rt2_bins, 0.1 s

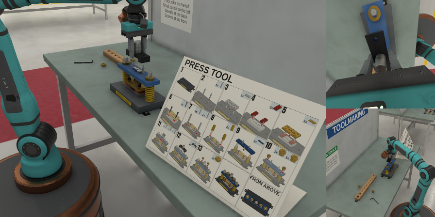R 310 -379 1056, 1 0 -100, -92 39 -1, 40. Base. Camera -568 -1053 1418, 74 47 -48, 54 -84 3

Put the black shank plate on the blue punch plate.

0 128 128 126 128 128 128 187 128 128 128
